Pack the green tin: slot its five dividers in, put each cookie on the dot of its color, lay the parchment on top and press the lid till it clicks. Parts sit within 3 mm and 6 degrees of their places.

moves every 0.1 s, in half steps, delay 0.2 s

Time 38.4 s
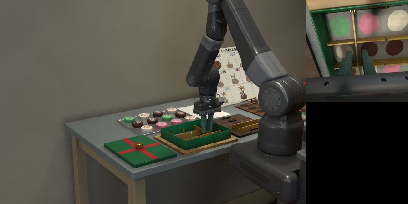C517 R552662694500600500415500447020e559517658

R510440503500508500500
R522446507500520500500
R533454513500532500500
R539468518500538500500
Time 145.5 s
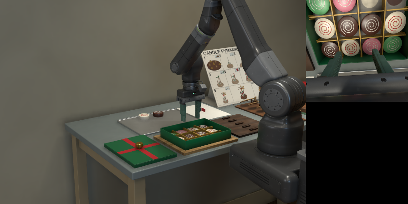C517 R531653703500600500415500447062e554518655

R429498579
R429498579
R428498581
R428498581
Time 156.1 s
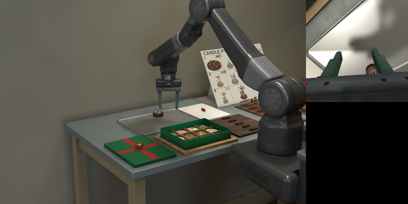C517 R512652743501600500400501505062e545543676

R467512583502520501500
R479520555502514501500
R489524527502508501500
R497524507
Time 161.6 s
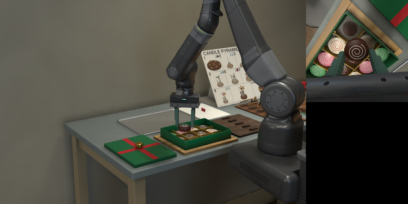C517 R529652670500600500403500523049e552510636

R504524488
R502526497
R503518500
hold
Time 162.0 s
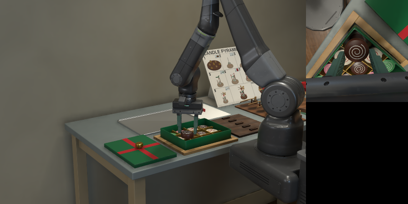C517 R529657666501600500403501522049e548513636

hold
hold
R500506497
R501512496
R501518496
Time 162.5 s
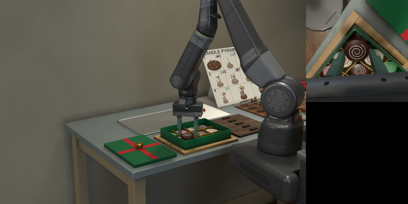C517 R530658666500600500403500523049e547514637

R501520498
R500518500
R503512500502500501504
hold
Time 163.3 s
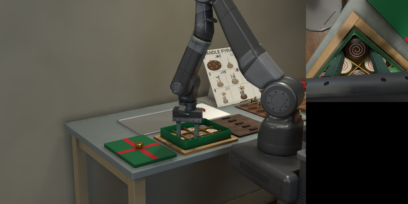C517 R529663666500600501403500523053e543517639

hold
R502470507
R504444514
R506436515
R509442517498496499497
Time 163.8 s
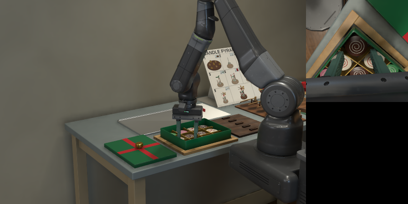C517 R530657667500600501403500523053e548513637

R513450544498490499500
R521458573500486500500
R525476594500482500500
R525492600500480500497
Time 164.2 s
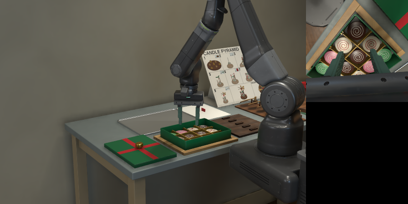C517 R532647677500600500401500516050e558508638

R527500601500480500500
R529498602502478501497
R528498602503478500500
R527500601501480498497
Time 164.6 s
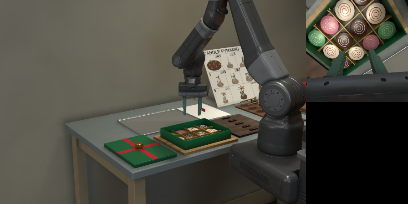C517 R538646699500600499400500501044e561512650

R527500601501480498500
R527498601502480501497
R528498599502480501500
R528498599500480500497
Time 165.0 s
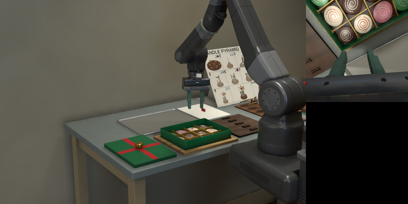C517 R543646721500600500401500485038e563518662

R527500601501478498500
R526500602503478500497
R525498600502480501500
R525498600500480500497
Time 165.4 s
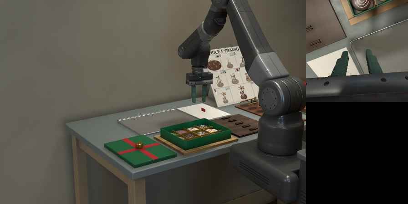C517 R548646740500600500404500471032e565524672

R527498601501480498500
R525500600503480500497
R524500591502482501500
R522500582500484500497
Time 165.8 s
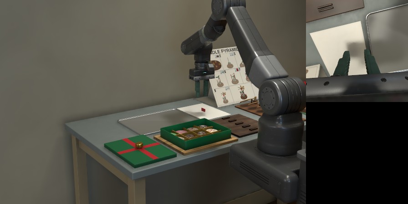C517 R554646765500600500410500455026e568539687

R517502559500488500500
R510506536503492500500
R504512514
R500516503
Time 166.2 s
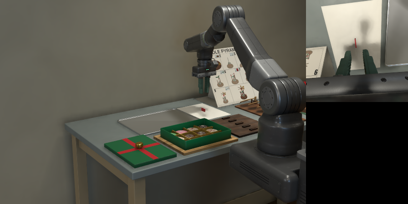C517 R558647779500600500415500447023e570550695

R500512497500500500500
hold
R500498497
hold
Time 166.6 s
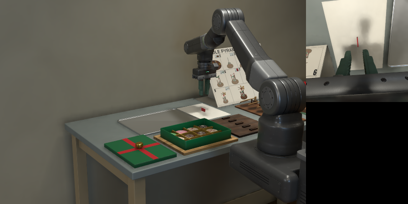C517 R558649780500600500415500447023e570551696

hold
hold
hold
R498500496
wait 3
R500530497
R500562497
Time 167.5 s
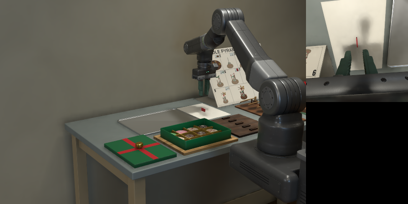C517 R558649779500600500415500447023e570551696

R500574497
R500564500
R501554498
R500542497
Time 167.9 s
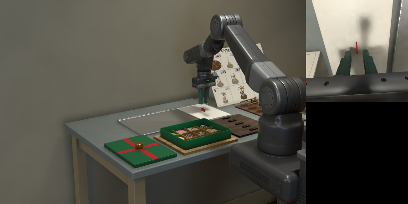C517 R558663779500600500415500447023e569559699

R500522497
hold
hold
R501496498500500500477
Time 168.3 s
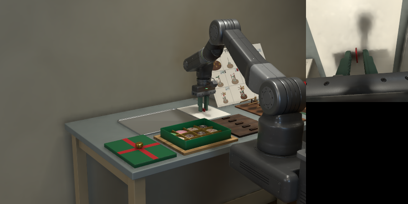C517 R558670779500600500415500447023e568562701

hold
hold
hold
hold
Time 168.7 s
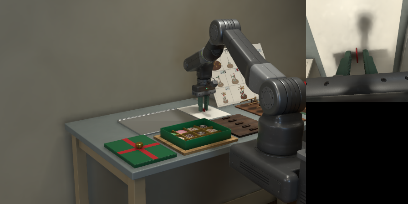C517 R558669779500600500415500447007e568562701

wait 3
R498480499
R498462499
R500446497
R501440496
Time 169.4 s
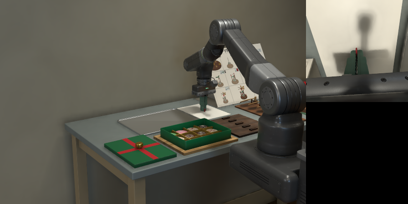C517 R558667779500600500415500447002e568560700

R498440486500506500500
R495450471500514500500
R490466448500524500500
R485480429500534500500
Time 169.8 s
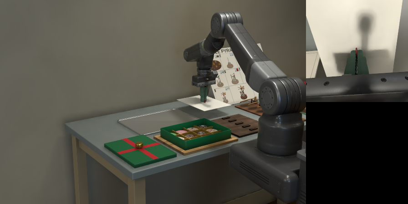C517 R558655778500600500414500450002e569551695

R484490418500538500500
R484496418500538500500
R485498419500540500500
R485498419499540502500
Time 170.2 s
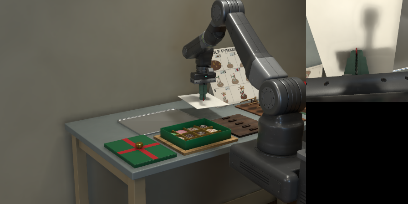C517 R554651763500600500404500472002e567538686

R484498418499538502500
R485500419498538499500
R485498419498538499500
R484498418500538500500
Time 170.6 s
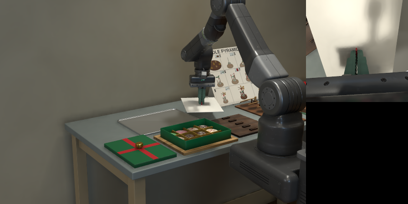C517 R551651745500600500400500501002e565529677

R485498419500540500500
R485498419500540500500
R485498419499538502500
R485498419499538502500
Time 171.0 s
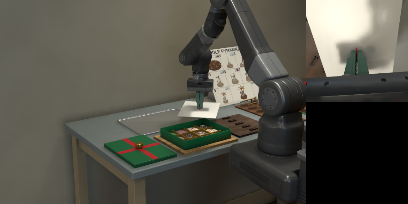C517 R548651728500600500405500531002e563522668

R484500421500540500500
R485500419500540500500
R485498419500538500500
R485498419500538500500
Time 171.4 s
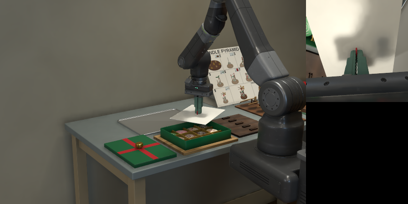C517 R544651713500600500416500554002e562518661

R485500419497538500500
R486502425499536502500
R489508443500528500500
R494512462500520500500
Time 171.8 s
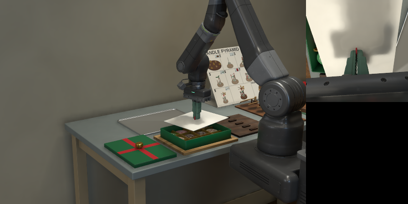C517 R541652694500600500437500578002e558513650

R497514482
R501514493
R501510498
hold
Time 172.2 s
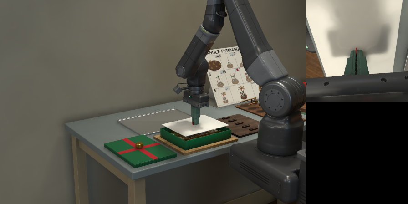C517 R539654687500600500447500585002e556513649

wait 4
R503498500
hold
hold
R503500500
hold
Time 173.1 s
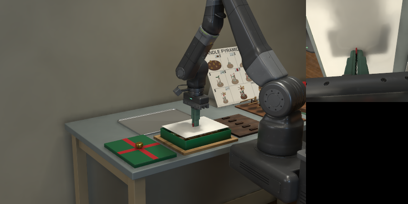C517 R539655687500600500447500585002e556514649

hold
R502504497
R502510497500502500500
R501516498
R501518498
R501520498
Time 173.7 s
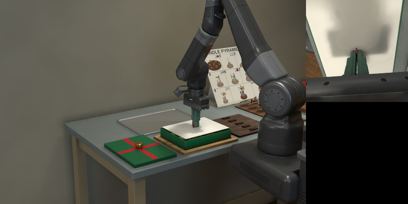C517 R539657687500600500447500585002e554515650

R501520498
R503516500
R503510500
hold
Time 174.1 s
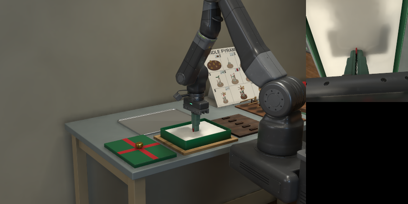C517 R539662687500600500447500585002e552518653

hold
hold
R501500498500500500520
hold
hold
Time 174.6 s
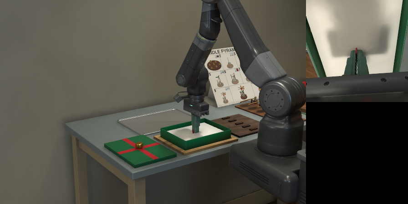C517 R539662687500600500447500585002e551518653

hold
hold
hold
hold
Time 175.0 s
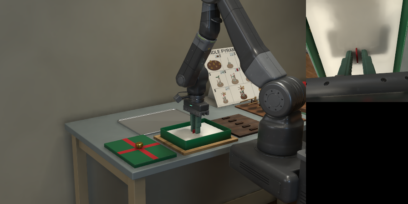C517 R539663687500600500447500585022e551518653

hold
R501474498
R500450497500500500524
R486450489
R467466481
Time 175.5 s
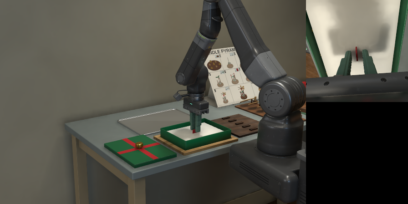C517 R539657687500600500447500585022e554515650

R439482467
R417490454
R406496448
R406498448
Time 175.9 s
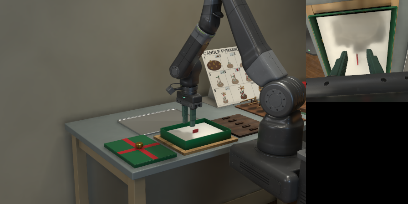C517 R527653681500600500447500585046e551513642

R406500448
R406500448
R406498448
R408498449
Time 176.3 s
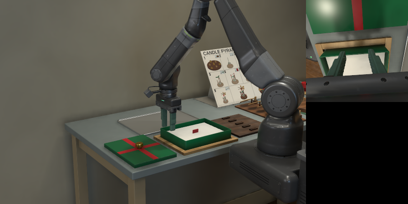C517 R506653669501600500447500585046e542516634

R412502453
R424506457
R448512469
R471518482
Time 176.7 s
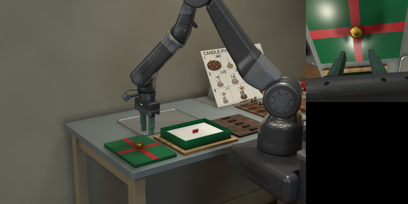C517 R487653659501600500447500585046e533521627

R489520494
R498518499
R501510498
R503504500
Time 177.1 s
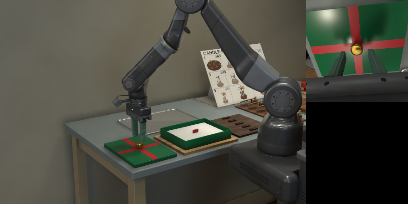C517 R483658657500600500447500585046e529524627

hold
hold
R503516500
R504536498
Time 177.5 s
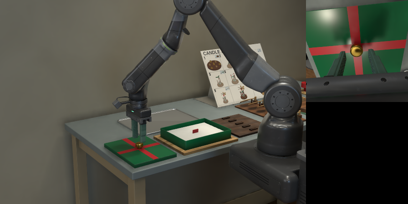C517 R483658657500600500447500585046e528525627

R503540500
R503530500
R503516500
hold
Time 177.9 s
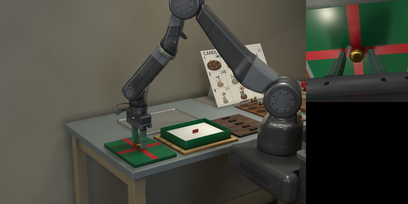C517 R483665657500600500447500585046e525528628

hold
R503498500500498500460
R503498500500498500460
R501498498500500500460
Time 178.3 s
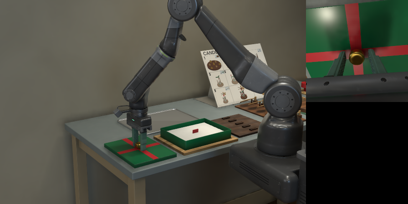C517 R483667657500600500447500585046e524530628

R501498498502502501467
hold
R503498500500500500500
hold
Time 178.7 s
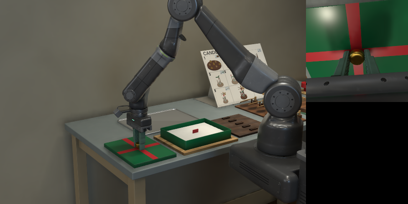C517 R483667657500600500447500585029e524530628

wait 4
R501482498
R501462498
R503446500
R504440501
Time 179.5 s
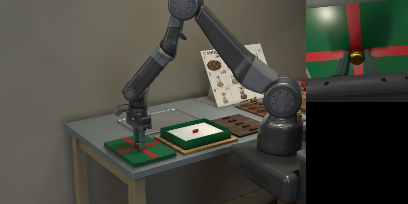C517 R483663657500600500447500585029e526528627

R512444504500492500500
R521454509500484500500
R533466516500476500500
R544478522500468500500
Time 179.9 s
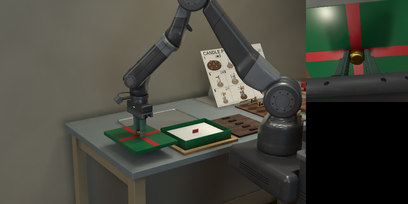C517 R485652658500600500442500582029e533520626

R550488524500462500500
R550494524500462500500
R550498524500462500500
R550498524500462500500
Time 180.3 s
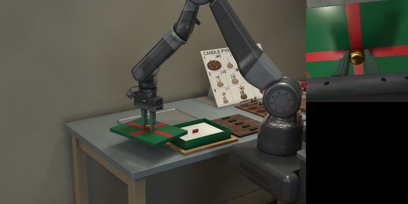C517 R493649662500600500425500566029e538517628

R551498526500462500500
R550498524500462500500
R550498524500462500500
R550498524501464498500
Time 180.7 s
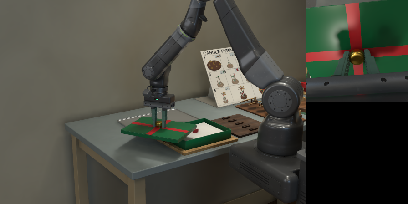C517 R504649668500600499409500542029e542515632

R550498524501464498500
R550498524500462500500
R548498526502462501500
R550498524500462500500
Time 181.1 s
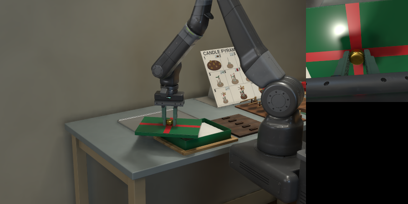C517 R515649674500600500401500512029e548513636

R550498524500462500500
R550498524500462500500
R550498524500462500500
R550498524500462500500
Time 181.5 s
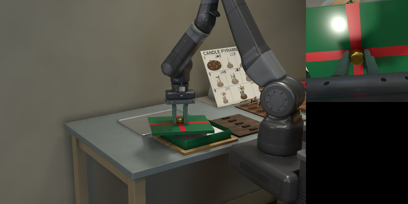C517 R525649680500600500401500483029e553511640

R550500524500462500500
R548502523501464498500
R541506520501470498500
R530510514500478500500
